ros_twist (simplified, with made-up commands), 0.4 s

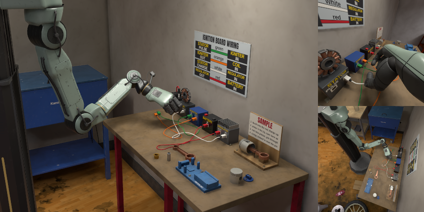R 631 173 69, 56 13 -82, 47 -87 17, 15, tips 22 33 129, 23 80 131, 8 53 90, -13 48 80. Base. Camera 217 -1505 734, 18 92 -35, 98 -19 0

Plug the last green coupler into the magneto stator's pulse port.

twist: {linear: {x: -0.033, y: 0.061, z: 0.012}, angular: {x: -0.03, y: -0.33, z: 0.64}}
gripper: {position: 0.015}
thumb: {thumb_x: 0.000, thumb_y: 0.000, thumb_z: 0.000}
index: {index_x: 0.000, index_y: 0.000, index_z: 0.000}
middle: {middle_x: 0.000, middle_y: 0.000, middle_z: 0.000}
ring: {ring_x: 0.000, ring_y: 0.000, ring_z: 0.000}
cmd_vel: {linear: {x: 0.000, y: 0.000}, angular: {z: 0.000}}
